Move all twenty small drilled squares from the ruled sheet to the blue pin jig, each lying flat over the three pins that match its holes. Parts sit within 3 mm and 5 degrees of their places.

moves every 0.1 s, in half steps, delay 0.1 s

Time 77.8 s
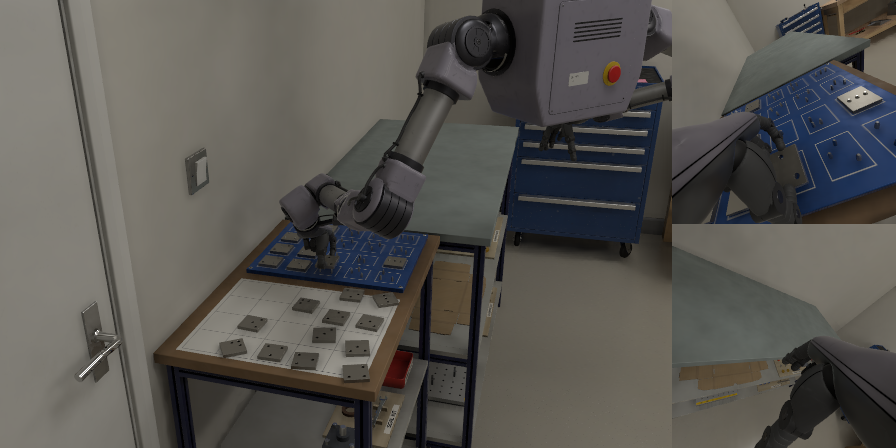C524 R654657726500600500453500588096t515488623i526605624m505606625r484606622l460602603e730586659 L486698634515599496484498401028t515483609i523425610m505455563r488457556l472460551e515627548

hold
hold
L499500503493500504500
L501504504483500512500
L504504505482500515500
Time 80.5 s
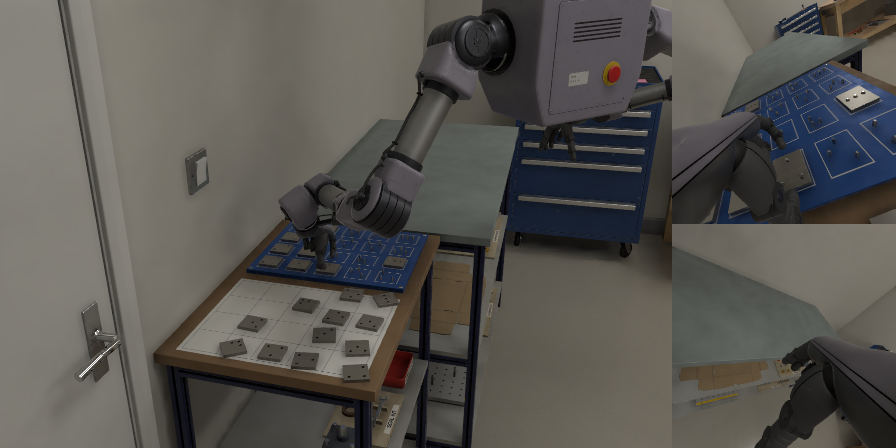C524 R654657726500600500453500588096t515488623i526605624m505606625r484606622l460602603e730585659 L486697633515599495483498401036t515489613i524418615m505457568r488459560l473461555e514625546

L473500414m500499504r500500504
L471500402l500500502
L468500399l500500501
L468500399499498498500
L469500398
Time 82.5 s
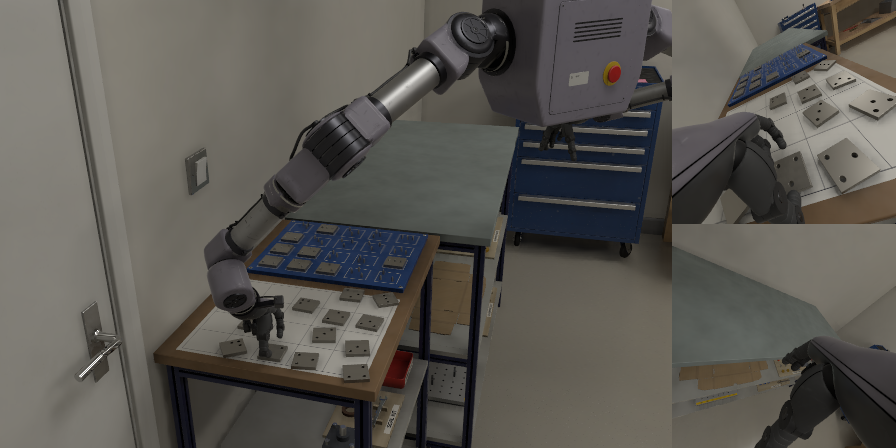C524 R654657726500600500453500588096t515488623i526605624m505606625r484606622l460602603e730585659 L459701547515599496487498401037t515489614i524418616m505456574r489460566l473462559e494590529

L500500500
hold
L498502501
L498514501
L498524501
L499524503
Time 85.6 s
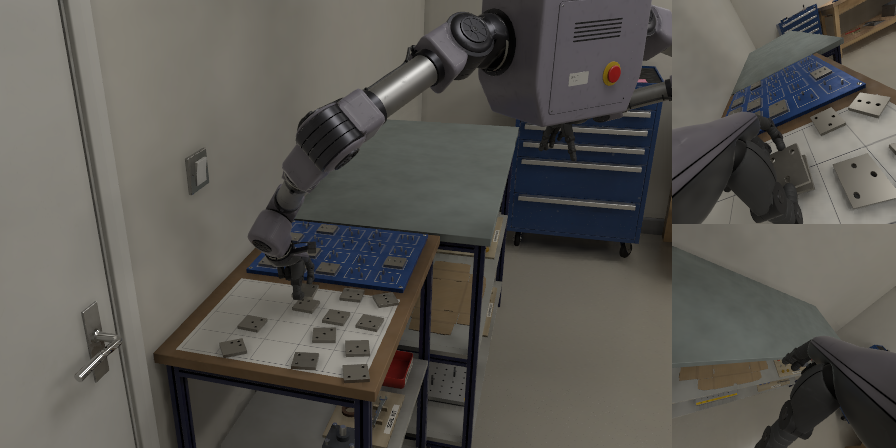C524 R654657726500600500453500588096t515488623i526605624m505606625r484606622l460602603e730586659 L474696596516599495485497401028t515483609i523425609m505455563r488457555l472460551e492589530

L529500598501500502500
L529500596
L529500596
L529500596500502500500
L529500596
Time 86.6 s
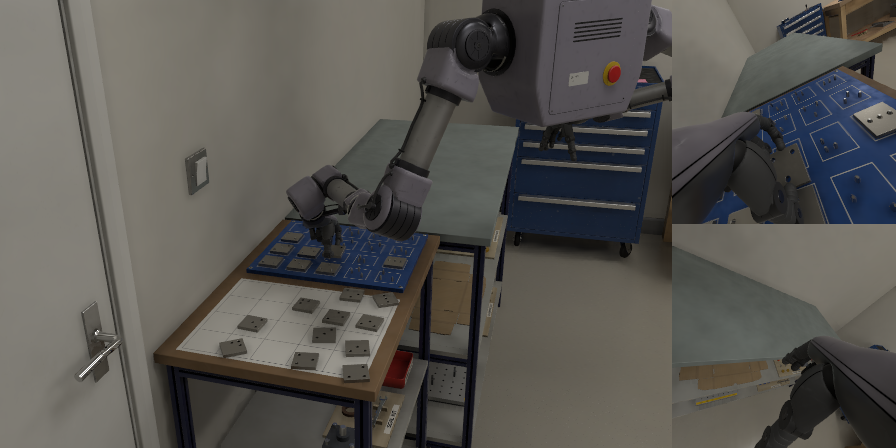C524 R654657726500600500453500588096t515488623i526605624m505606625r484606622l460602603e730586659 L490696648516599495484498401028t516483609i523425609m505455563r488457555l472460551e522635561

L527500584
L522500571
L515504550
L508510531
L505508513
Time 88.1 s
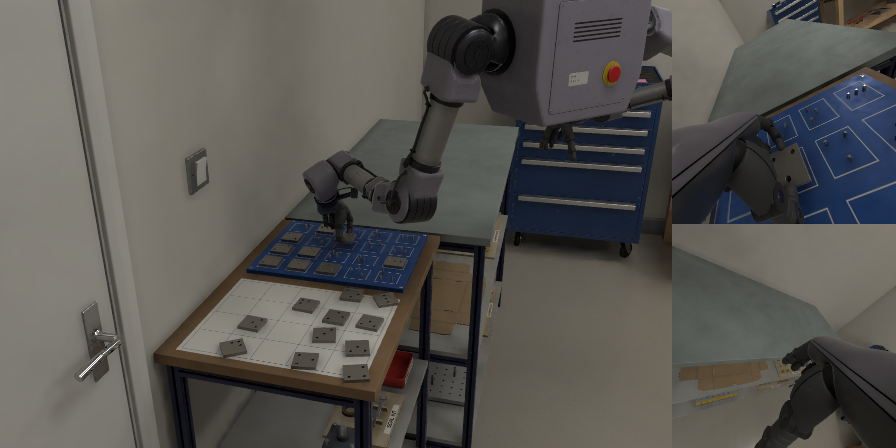C524 R654657726500600500453500588096t515488623i526605624m505606625r484606622l460602603e730586659 L497699672512598486481488402028t517483609i523425609m505455563r488457555l472460551e533641593

L500508500500502500500
L500508500
L498508501
L500510500
L500510500
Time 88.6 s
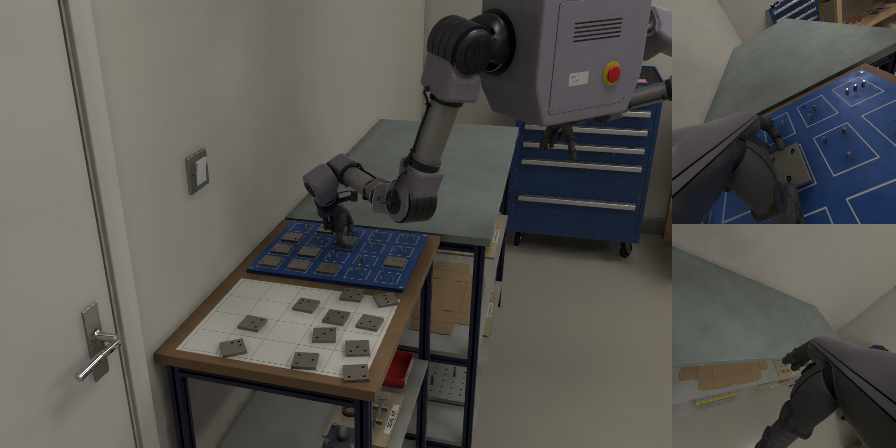C524 R654657726500600500453500588096t515488623i526605624m505606625r484606622l460602603e730585659 L497702672512598486480488403028t517483609i523425609m505455563r488457555l472460551e533641593

L500508500
L499506498
hold
hold
L500498500t501494499i499505499
L500496500t500500501i500501500
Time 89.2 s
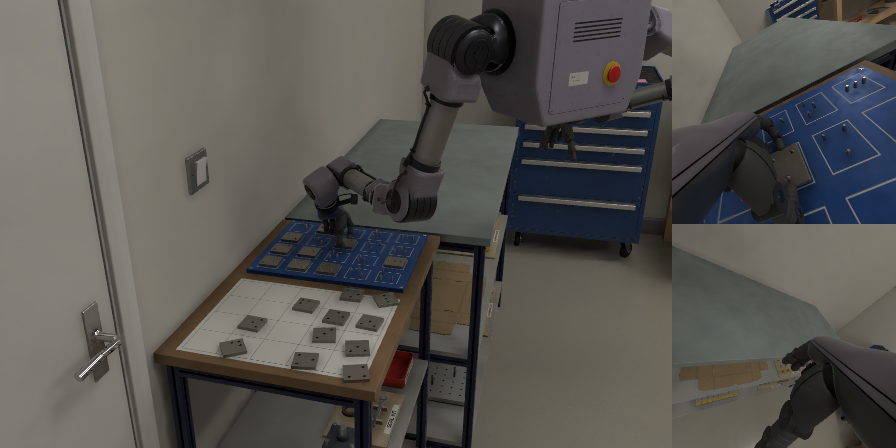C524 R654657726500600500453500588096t515488623i526605624m505606625r484606622l460602603e730585659 L497703672512598486480488403028t517483609i523425609m505455563r488457555l472460551e533641594

L499492498504498499500t500501500i500499500
L499488498508498497500
L499482498512496498500t500502500i500499500
L501476497514496497500t500503501i500497502m500501503r500501502l500501502
L499476490509500497500t499505505i500494507m500501507r500503506l500501504
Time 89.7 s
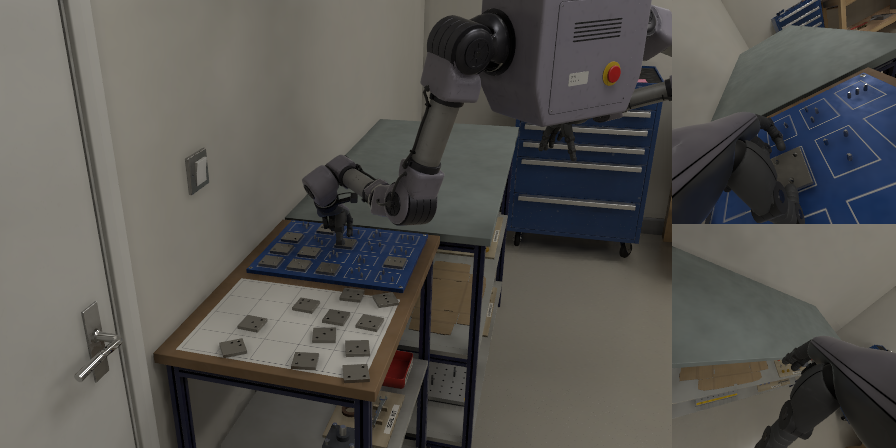C524 R654657726500600500453500588096t515488623i526605624m505606625r484606622l460602603e730585659 L497700672514599492483495402030t517485609i524423610m505455563r488457555l472460551e533641590

L497480480504506499500i500495506m500502507r500503506l500501504
L495484460502514499500m500501507r500502506l500501505
L493494437500522500500t499501502m500500505r500500505l500501504
L490500417499528498500r500500504l500501503
L490500404499532498500
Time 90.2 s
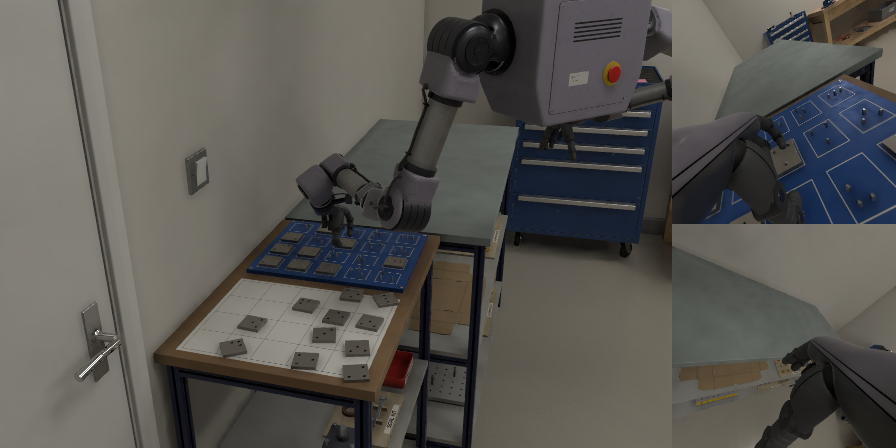C524 R654657726500600500453500588096t515488623i526605624m505606625r484606622l460602603e730585659 L496696661514599494471498404037t515489615i524418616m505457573r489460564l473462558e528640579

L490500398499534498500m500500501l500500501
L491500400499534498500l500500501
L489500400500534500500
L489500400500534500500
L490500398499534498500
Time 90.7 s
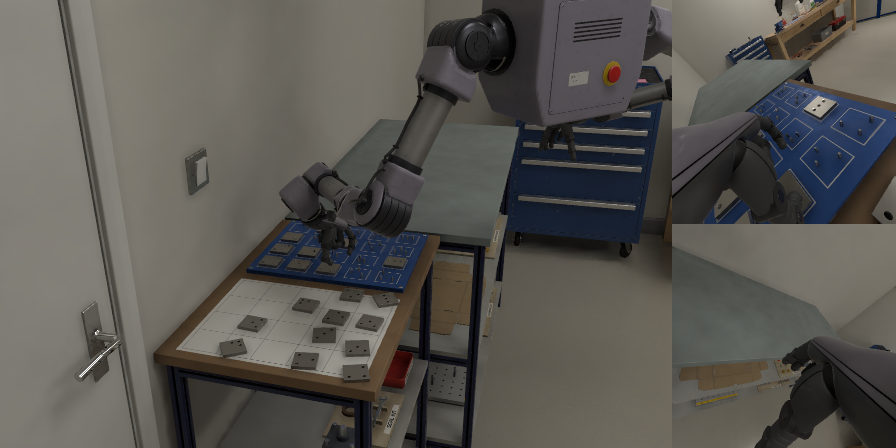C524 R654657726500600500453500588096t515488623i526605624m505606625r484606622l460602603e730585659 L493696634511599490442498419037t515490615i524418616m505457574r489460566l473462560e516631557

L488502398499534498500
L490502396499534498500
L490500398499534498500
L489500400499534498500
L488500398498536501500
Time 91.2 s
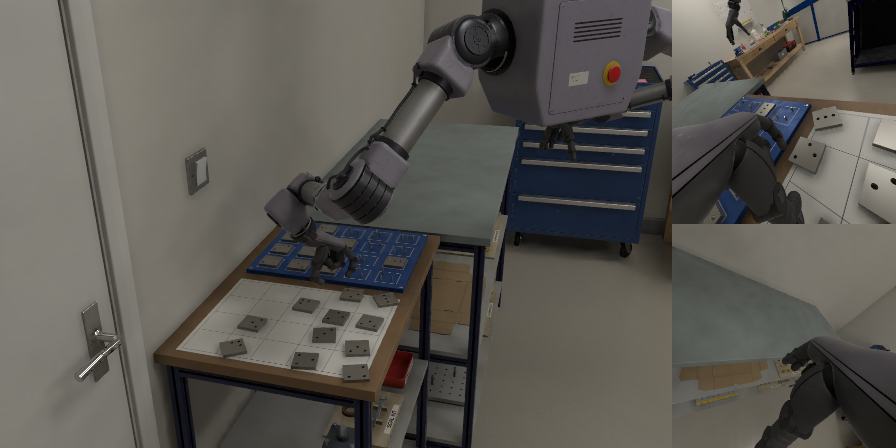C524 R654657726500600500453500588096t515488623i526605624m505606625r484606622l460602603e730585659 L490696606507599487419498441037t515490615i524418616m505457574r489460566l473462560e505616541

L490500398498534501500
L492500397499534498500
L490500398499534498500
L490500402500534500500
L490502410498530501500
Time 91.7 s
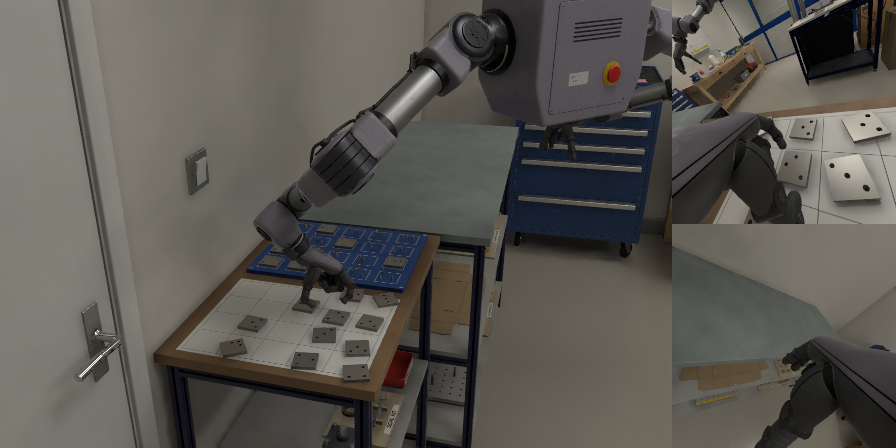C524 R654657726500600500453500588096t515488623i526605624m505606625r484606622l460602603e730585659 L487696578503599485404498470037t515490615i524418616m505457574r489460566l473462560e497599531

L492506422498526501500
L495518449500518500500
L497528467499510498500
L500522483497506499500
L500510494
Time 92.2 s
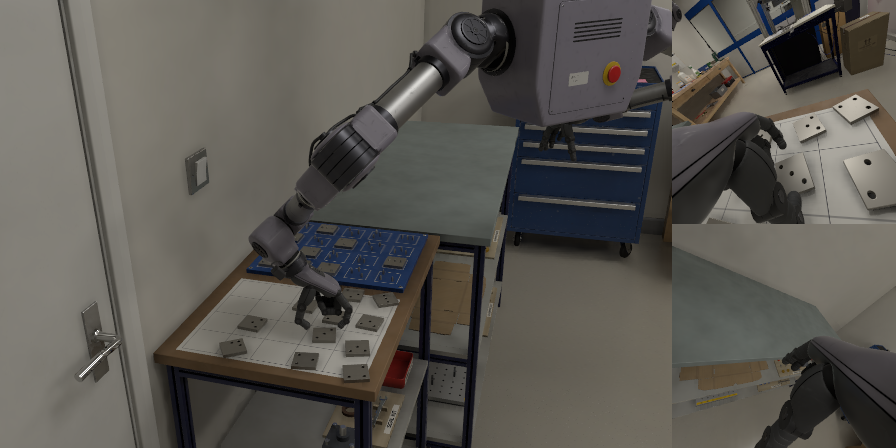C524 R654657726500600500453500588096t515488623i526605624m505606625r484606622l460602603e730585659 L485700562500599485401499488037t515490615i524418616m505457574r489460566l473462560e497595528

hold
L500500500
hold
hold
L499512503
L499524503
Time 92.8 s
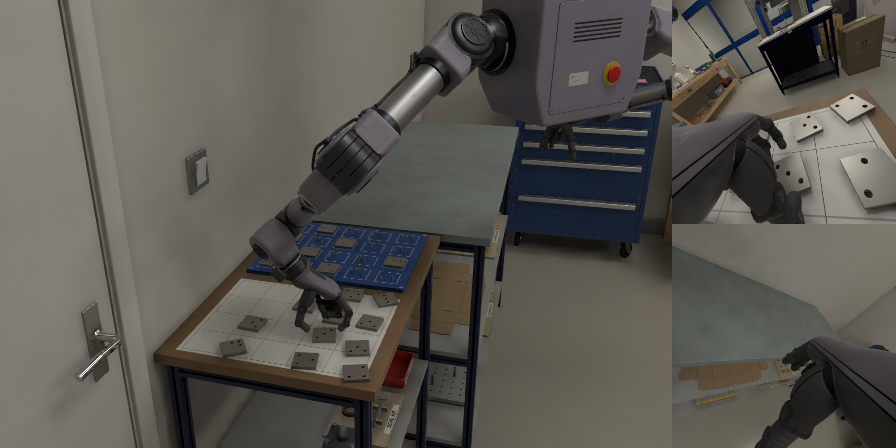C524 R654657726500600500453500588096t515488623i526605624m505606625r484606622l460602603e730585659 L485701562500599484401498489037t515490615i524418616m505457574r489460566l473462560e499597528

L503526503
L503520501t500498498i500502498
L500516500t501495493i500505493
L502518499t500495494
L504520499t500495496i500505497
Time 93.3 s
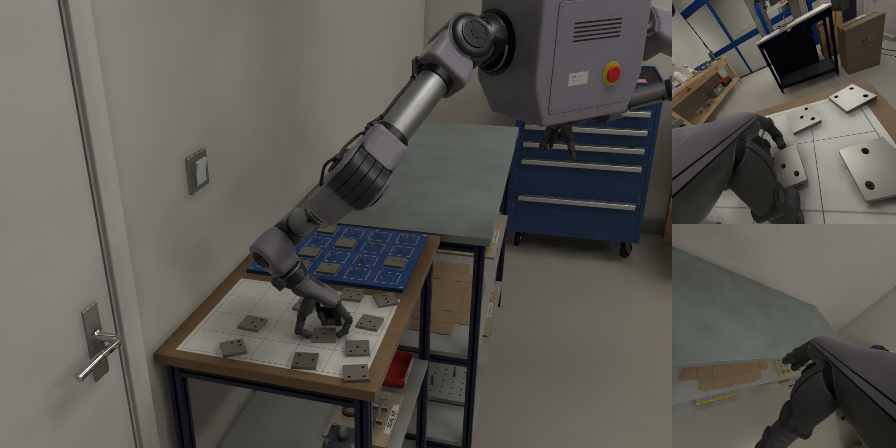C524 R654657726500600500453500588096t515488623i526605624m505606625r484606622l460602603e730585659 L485706562500599484401498489032t516486610i524421611m505457574r489460566l473462560e503605530

L500518500t499500500i500500501
L503516501t500491500i499510499m500500499r500500499l500500499
Lt501483497i499519495m500500497r500500497l500500497
Lt501477495i498523492
L504512501i498521493m500500497r500500497l500500497
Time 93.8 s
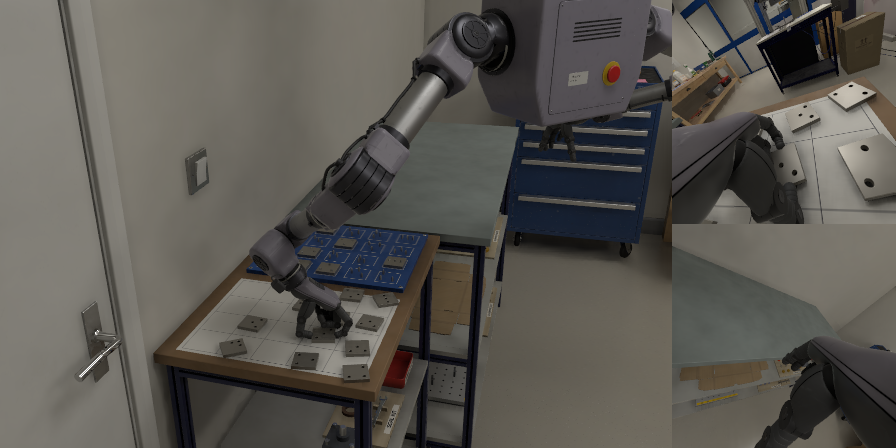C524 R654658726500600500453500588096t515488623i526605624m505606625r484606622l460602603e730586659 L484707562500599484401498489027t516483607i524424608m505457572r489460564l473462558e505607531

L504502501m500500497r500500497l500500498
L504490501t501479495m500500497l500500498
L501474510502498499500t502480495i499520493m500500497r500500497l500500498
L497460522500494500500t503481495i498518493m500500497l500499498
L495456542500486500500t504483495i499516494m500500497r500499497l500499498
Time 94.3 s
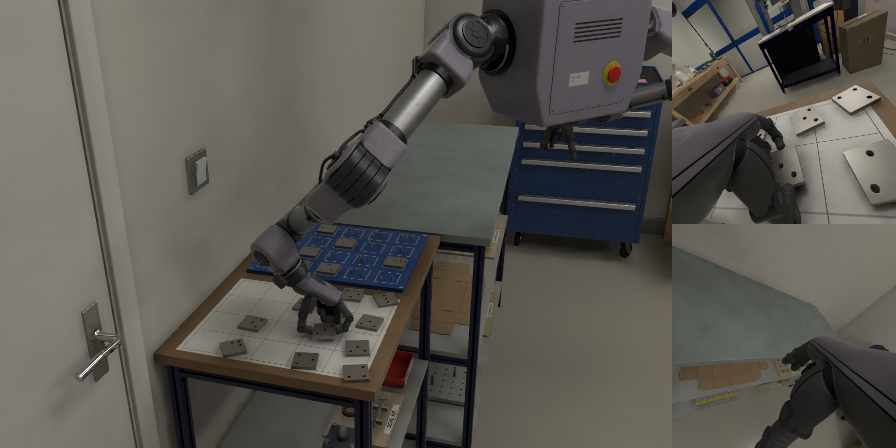C524 R654657726500600500453500588096t515488623i526605624m505606625r484606622l460602603e730586659 L485704564500599484401498488027t514482609i524424609m505457568r489460560l473462554e502603530

L497462565500478500500t503485496i499515495m500500497l500499498
L496474586500472500500t503486496i499514495m500500497r500499498l500499498
L495484601501468497500t503487497i499514496m500499498r500499499
L495492608501466497500i499513496r500499499l500499499
L492498606500466500500m500499499r500499499
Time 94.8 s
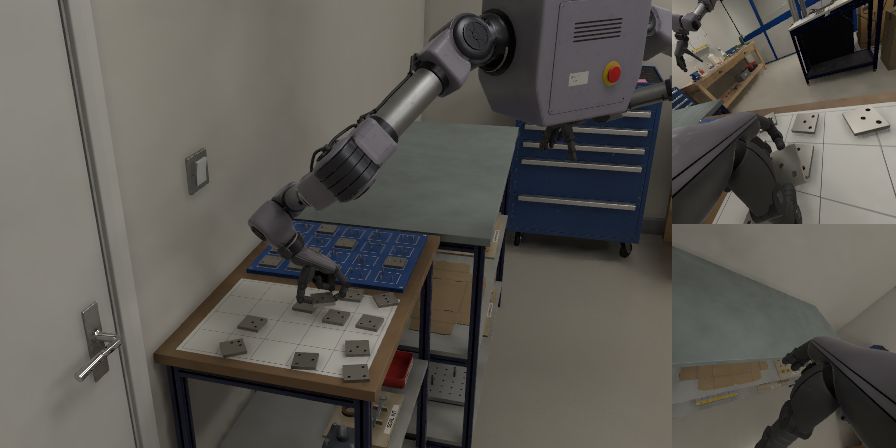C524 R654657726500600500453500588096t515488623i526605624m505606625r484606622l460602603e730586659 L484696585504599485407498464027t515483608i524424609m505456563r488458557l472461551e498602533

L491500604501466502500t502487497r500499499
L492500606501466502500
L494500606500466500500
L495500608502464499500
L493500604503466501500
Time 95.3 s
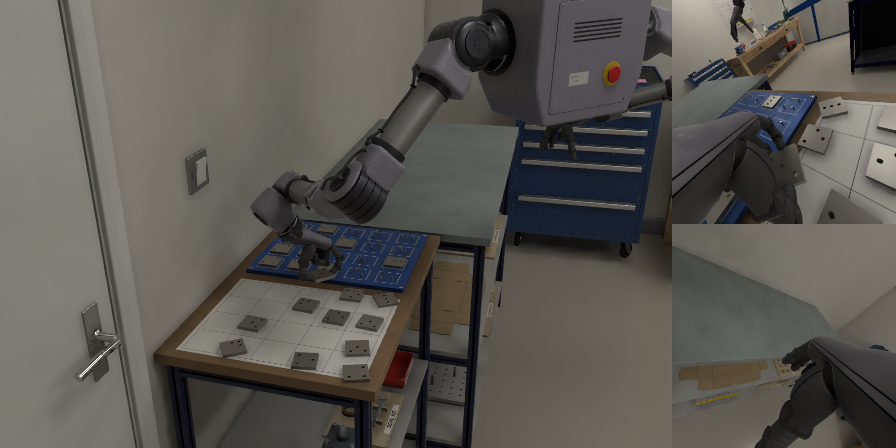C524 R654657726500600500453500588096t515488623i526605624m505606625r484606622l460602603e730586659 L482696614509599486423498436028t515483608i524424609m505455563r488457556l472460551e503618548

L491498604501466502500
L492498606501466502500
L493498608501466502500
L495500603501466502500
L493500604501466502500
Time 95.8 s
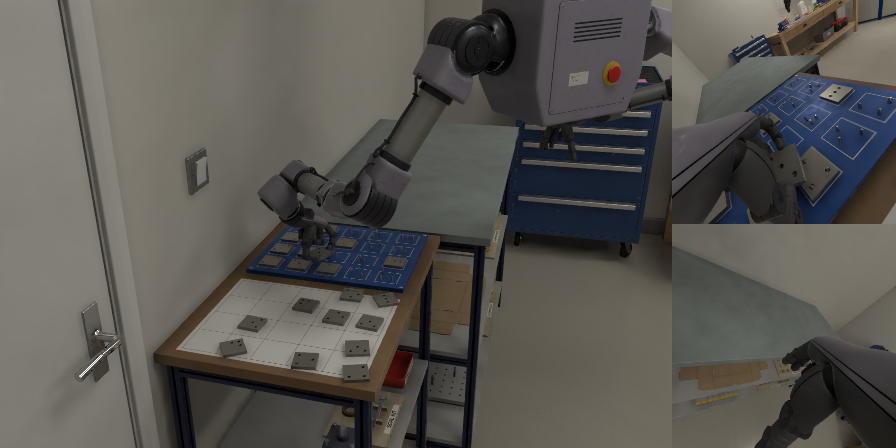C524 R654657726500600500453500588096t515488623i526605624m505606625r484606622l460602603e730586659 L481696643513599490448498415028t515483608i524424609m505455563r488457556l472460551e509630567

L493500604501466502500
L493498602501466502500
L493500591501470502500
L494502580501474502500
L495506554501482502500
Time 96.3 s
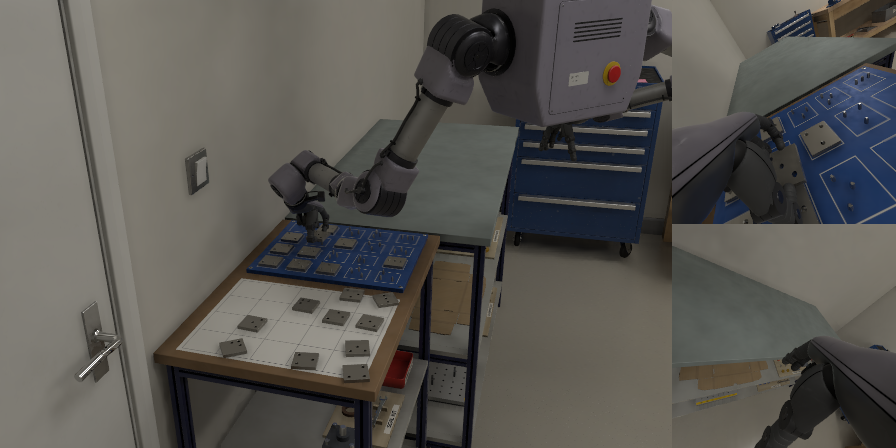C524 R654657726500600500453500588096t515488623i526605624m505606625r484606622l460602603e730586659 L480696671515599494476498403028t515483608i524424609m505455563r488457556l472460551e516635590

L498510532501490502500
L499510515501494502500
hold
hold
L500500500
Lt504487497
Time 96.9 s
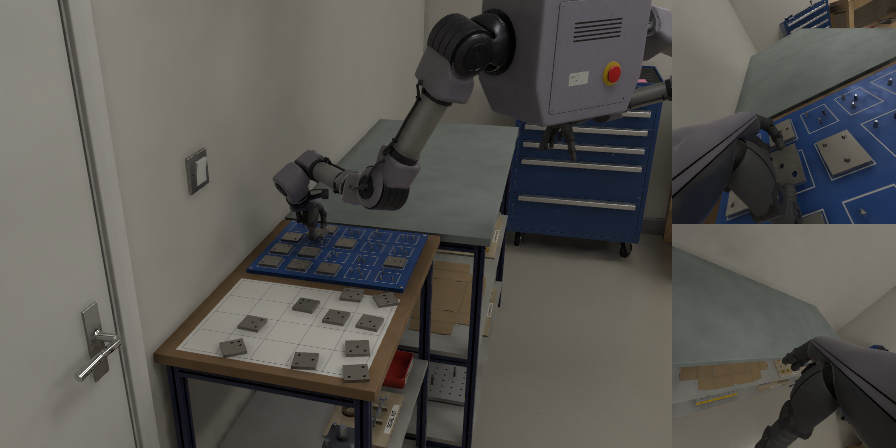C524 R654657726500600500453500588096t515488623i526605624m505606625r484606622l460602603e730585659 L479698677515599495483498401028t515483608i524424609m505455563r488457556l472460551e518635597

hold
L500500500
L501504502501498502500
L503508501499496503500
L503510501499496503500
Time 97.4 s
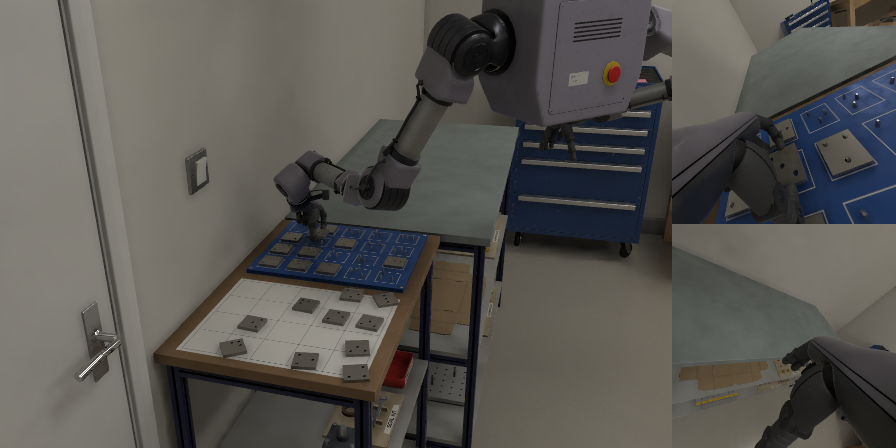C524 R654657726500600500453500588096t515488623i526605624m505606625r484606622l460602603e730585659 L479699677514599496484498401028t517483608i524424609m505455563r488457556l472460551e519635597

L500510500
L498510501
L500508500
L500508500
L500510500
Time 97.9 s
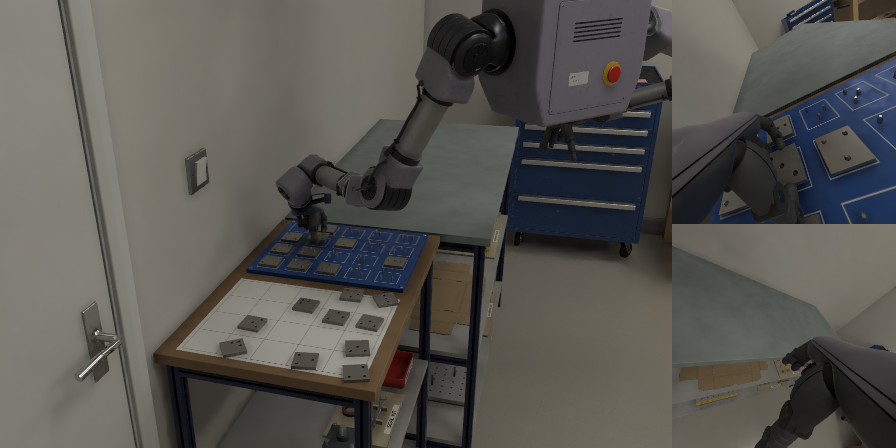C524 R654657726500600500453500588096t515488623i526605624m505606625r484606622l460602603e730585659 L479701678513599496485497401028t517483608i524424609m505455563r488457556l472460551e520635598

L500512500
L499512498
L501508497
Lt502486497i499514495
L501502497
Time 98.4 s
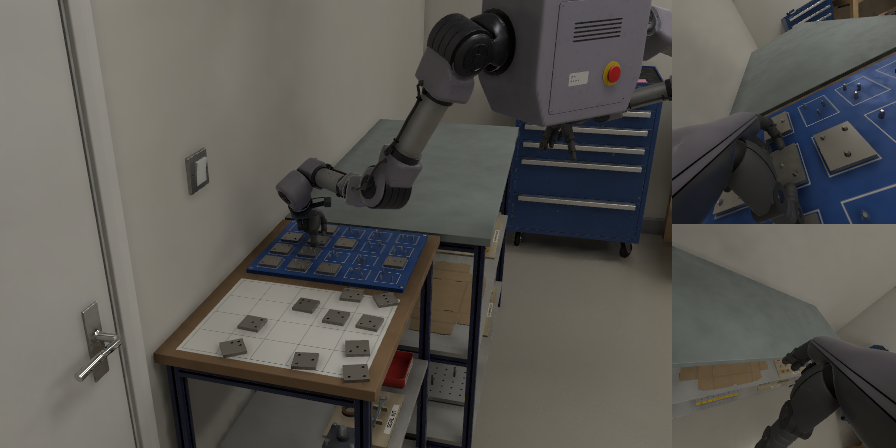C524 R654657727500600500453500588096t515488623i526605624m505606625r484606622l460602603e730585659 L479704678513599495485497401028t517483608i524424609m505455563r488457556l472460551e520635599

hold
hold
L501500497t501493499i499507498
L499496498t501500500i500501500
L499492498t500501500i500499500
L500488500502502499500
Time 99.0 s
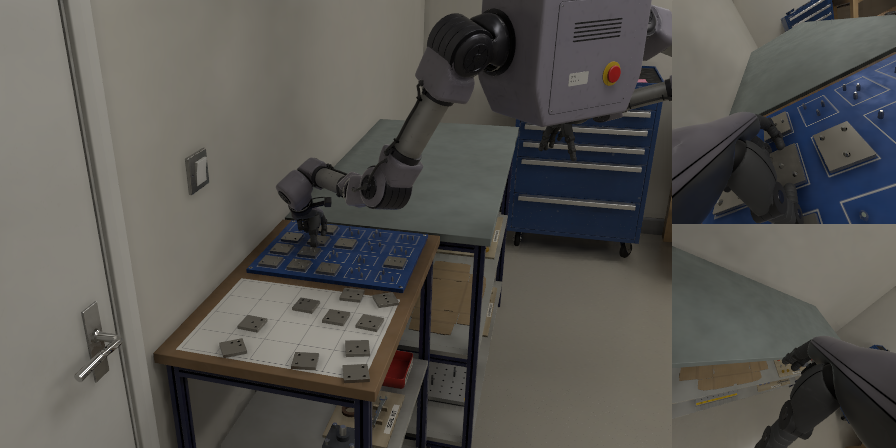C524 R654657727500600500453500588096t515488623i526605624m505606625r484606622l460602603e730586659 L479704678513599495485497401029t516483608i524423610m505455563r488457556l472460551e520635599

L500482500501504497500t500501500
L499478498t500503501i500499502m500500501r500500501l500500501
L496472493499498498500t500505504i500495507m500501505r500501505l500501504
L494474483499494498500t499504505m500501506l501502505
L488480466500486500500m500500506r500501505l501502506
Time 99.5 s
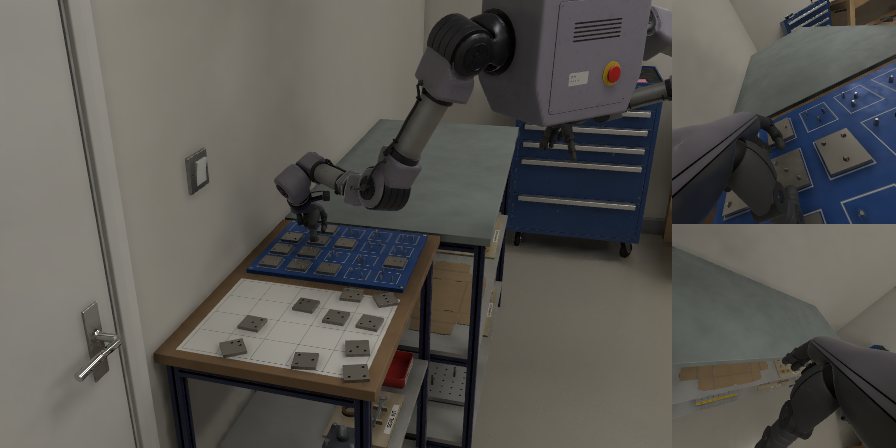C524 R654657727500600500453500588096t515488623i526605624m505606625r484606622l460602603e730585659 L479698677515599495484498401033t516487610i524421613m505456564r488458557l472460552e519635597

L483492444500478500500t499501503m500500506r500501505
L477500426500470500500m500500505r500501505l500500503
L471502417502466499500r500501504
L472500412502464499500m500500502l500500501
L472500412500464500500
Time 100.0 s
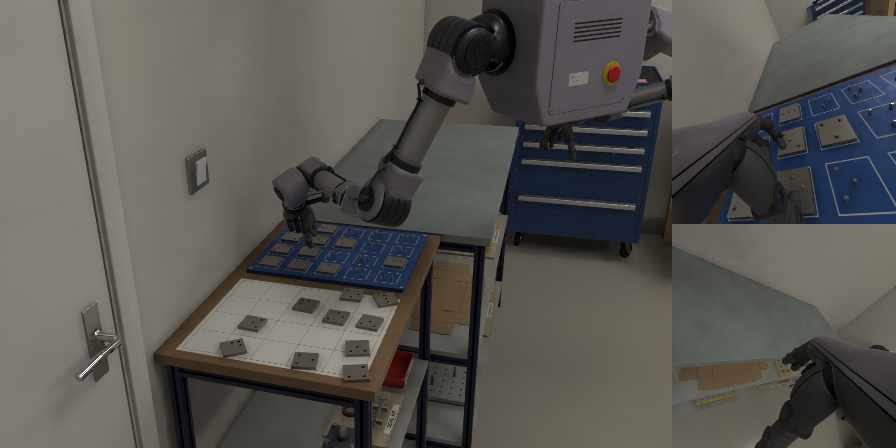C524 R654657727500600500453500588096t515488623i526605624m505606625r484606622l460602603e730585659 L474696661515599499507498400037t515489615i524418616m505456573r489459565l473462559e517636576

L473502414500464500500
L472502412500464500500
L472500412500464500500
L473500414500464500500
L472502412500464500500
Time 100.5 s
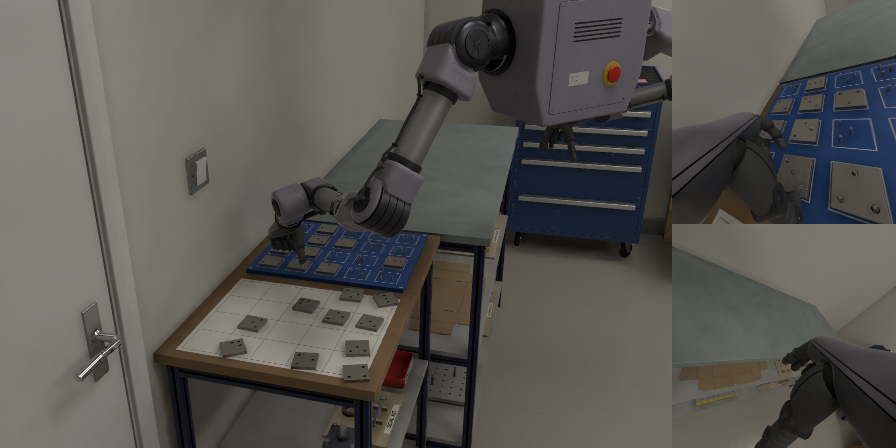C524 R654657726500600500453500588096t515488623i526605624m505606625r484606622l460602603e730585659 L466696638515599504540498408037t515489615i524418616m505456574r489460566l473462559e514627550

L472502412500464500500
L473500414500464500500
L472500412500462500500
L473502414500464500500
L473502414500464500500
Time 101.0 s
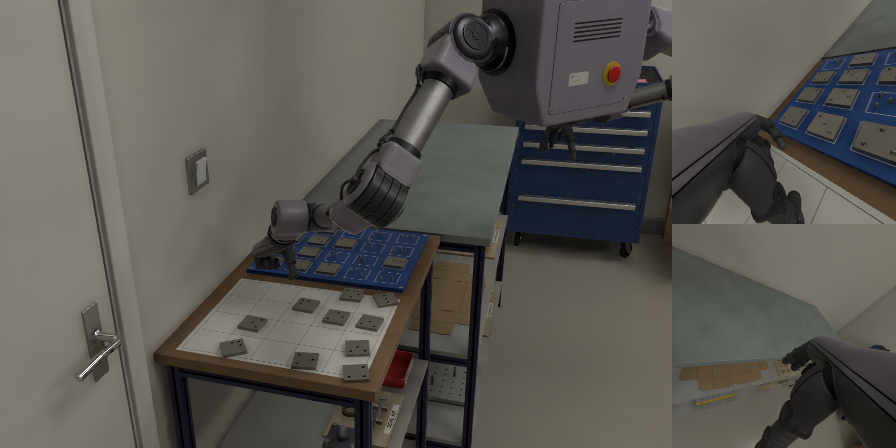C524 R654657726500600500453500588096t515488623i526605624m505606625r484606622l460602603e730585659 L458696614513599509569498427037t515489615i524418616m505456574r489460566l473462559e511613531

L473500414500464500500
L472502412500462500500
L473502414500462500500
L473502416500462500500
L477502426503468501500
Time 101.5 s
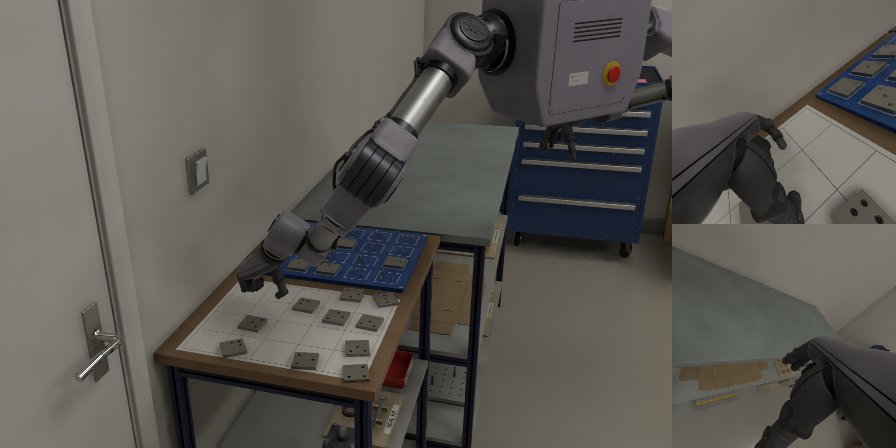C524 R654657726500600500453500588096t515488623i526605624m505606625r484606622l460602603e730585659 L450696591509599512589497455037t515489615i524418616m505456574r489460566l473462559e508599522

L480508435503472501500
L484520453500480500500
L491528474500486500500
L498520488
L498508494500498500500
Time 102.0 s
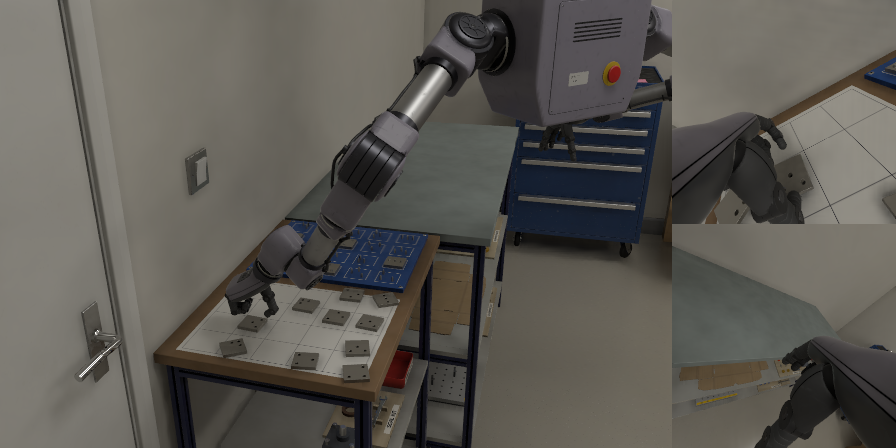C524 R654657726500600500453500588096t515488623i526605624m505606625r484606622l460602603e730585659 L445700576506599515597498476037t515489615i524418616m505456574r489460566l473462559e509598520

hold
L500500500
hold
hold
L499512503
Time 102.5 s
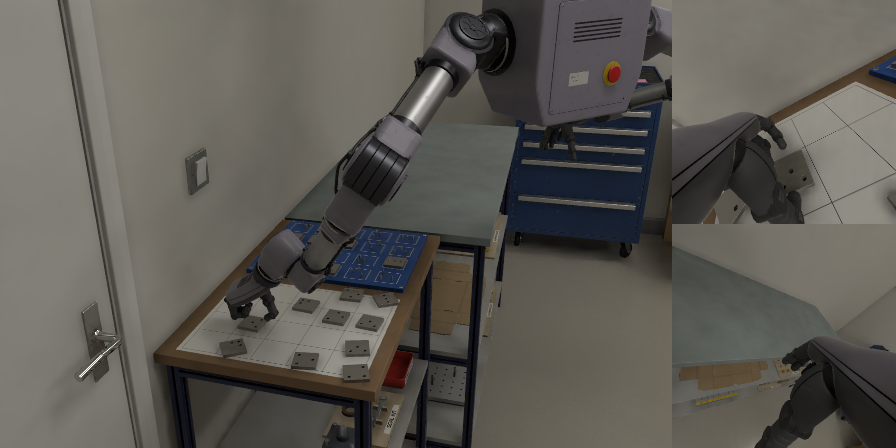C524 R654657726500600500453500588096t515488623i526605624m505606625r484606622l460602603e730585659 L445701575506599515597498476037t515489615i524418616m505456574r489460566l473462559e510599520

L499524503
L501526502
L500520500t500499498i500501498
L500516500t501495493i500505493
L502518499
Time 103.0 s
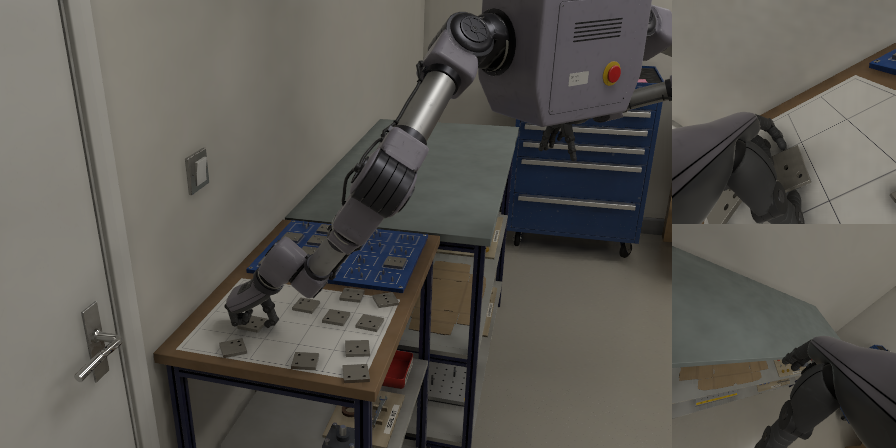C524 R654657726500600500453500588096t515488623i526605624m505606625r484606622l460602603e730585659 L445705575506599515597498476036t515489614i524419615m505456574r489460566l473462559e514605522

L504520499t500495496i500505496
L502518499t499500500i500501500
L504516499t500491500i499509499m500500498r500500498l500500499
Lt501482497i499518495m500500497r500500497l500500497
L506516498500498500500t501474494i498524491m500500497
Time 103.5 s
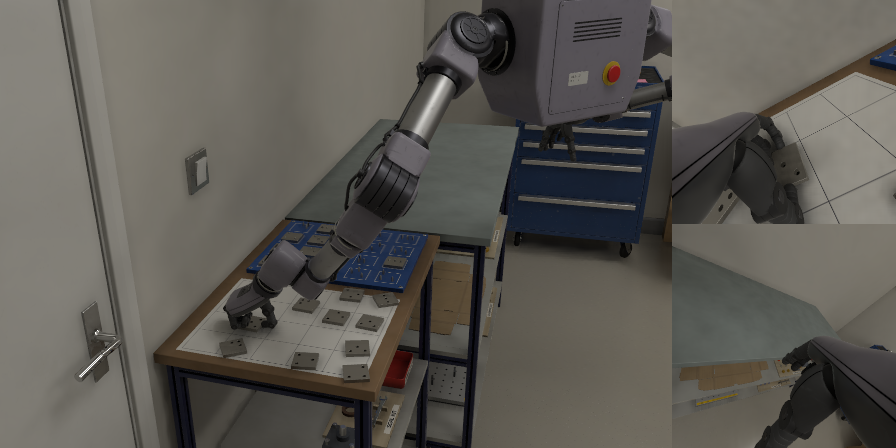C524 R654657726500600500453500588096t515488623i526605624m505606625r484606622l460602603e730585659 L444707575506599515597498476029t516484608i524423608m505456574r489460566l473462559e515608524

L504514499m500500497r500500497l500500498
L503504497t502475493m500500497r500500497l500500498
L504490499t502477495i499520493m500500497l500500498
L508474504500504500500t502480495i498519493m500500497r500500497l500500498
L512460515501508502500t503482495i498517494m500500497l500499498
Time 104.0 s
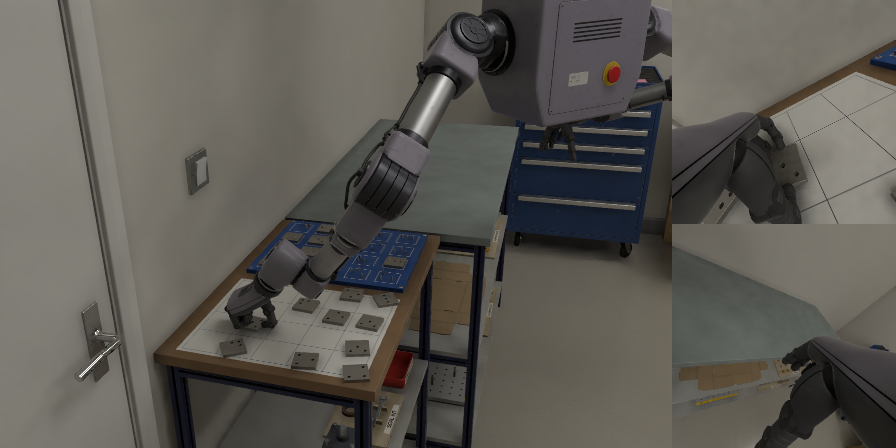C524 R654657727500600500453500588096t515488623i526605624m505606625r484606622l460602603e730586659 L445707575506599515597498477027t514482609i524424609m505456569r489460561l473462555e514607523

L527458531501514502500t504485496i499516495m500500497r500499497l500499498
L547464545500522500500t504486497i499514496m500500497l500499498
L562474559499530498500t503487497i499513496r500499498l500499498
L570482569499536498500t502488497i499511496m500499498r500499498
L576490573502538499500i499510497l500499499
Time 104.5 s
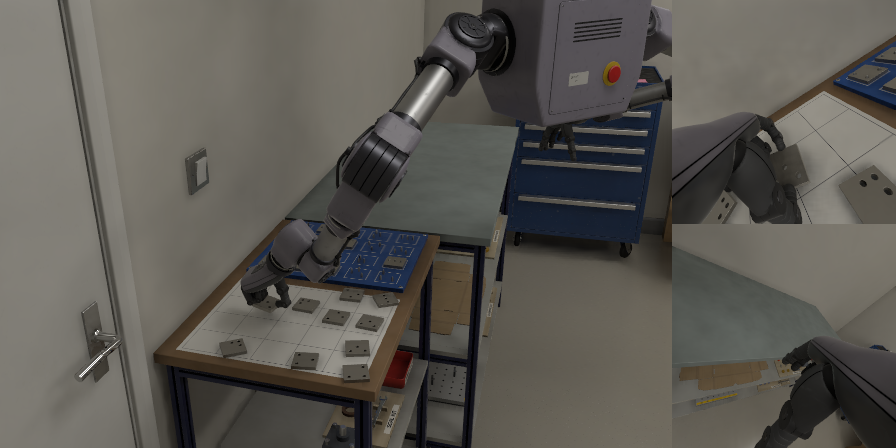C524 R654657726500600500453500588096t515488623i526605624m505606625r484606622l460602603e730585659 L455697584507599513592498462027t515483609i523425609m505456564r488459557l473461552e510597519

L575498571502536499500t502489497r500499499
L573500572500536500500i499509497
L574498574500538500500t502490497
L573498572499538498500
L573500570499536498500
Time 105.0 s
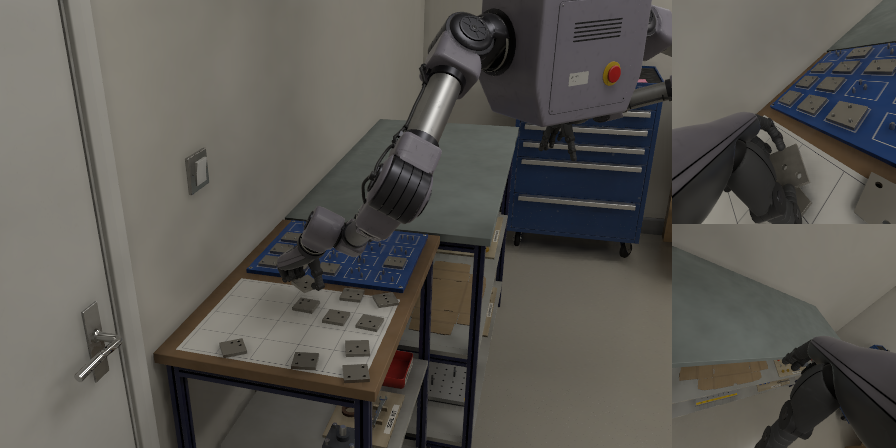C524 R654657726500600500453500588096t515488623i526605624m505606625r484606622l460602603e730586659 L476696604511599510573498432028t515483609i523425609m505455563r488457556l472460551e522608520

L573498572500538500500
L573498572500538500500
L573498572500538500500
L573500572499536498500
L573500570499536498500
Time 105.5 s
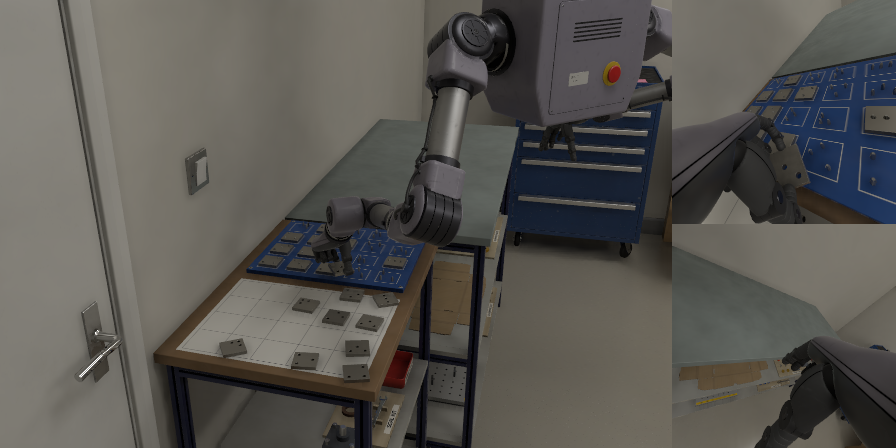C524 R654657726500600500453500588096t515488623i526605624m505606625r484606622l460602603e730586659 L496696624514599506546498411028t515483609i523425609m505455563r488457556l472460551e537625530

L573498572500536500500
L573500572500536500500
L573500572499538498500
L573500572499538498500
L573500570500536500500
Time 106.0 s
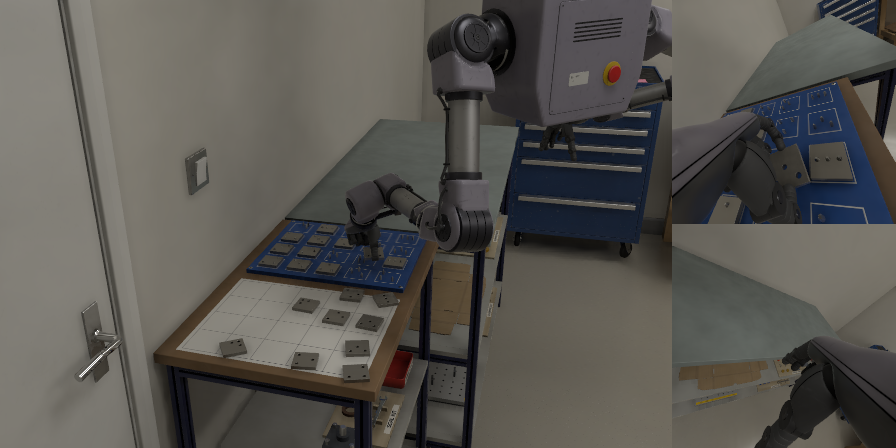C524 R654657726500600500453500588096t515488623i526605624m505606625r484606622l460602603e730586659 L517696643515599501514498401028t515483609i523425609m505455563r488457556l472460551e555638552

L566502564500532500500
L557502555497528499500
L538506538498520501500
L526510525500512500500
L512508511
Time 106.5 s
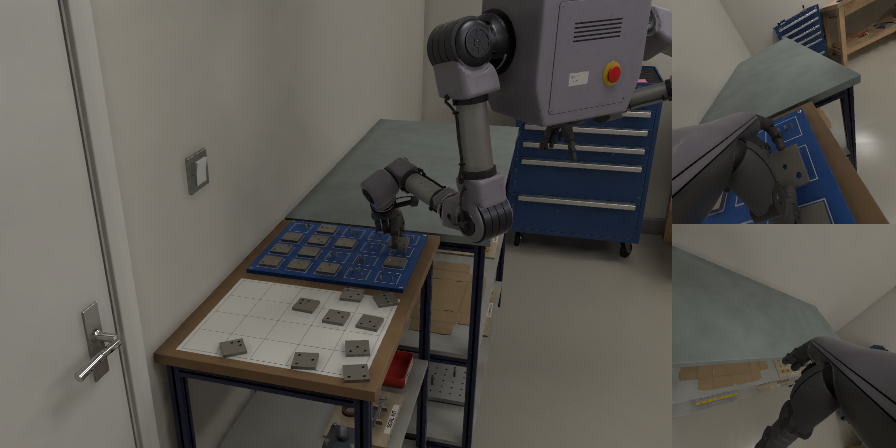C524 R654657727500600500453500588096t515488623i526605624m505606625r484606622l460602603e730586659 L533697658515599496486498401028t515483609i523425609m505455563r488457556l472460551e569642574

L504502505500502500500
hold
hold
hold
L499502503494500500500
L499504504487498500500
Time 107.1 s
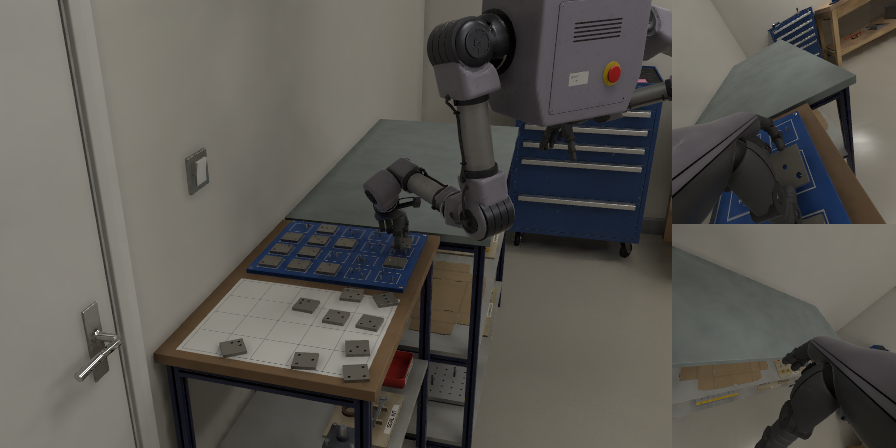C524 R654657726500600500453500588096t515488623i526605624m505606625r484606622l460602603e730585659 L535698660514599495483498401028t515483609i523425609m505455563r488457556l472460551e571642576

L498504507490498501500
L499504503
L499506498
L499508498
L500510500
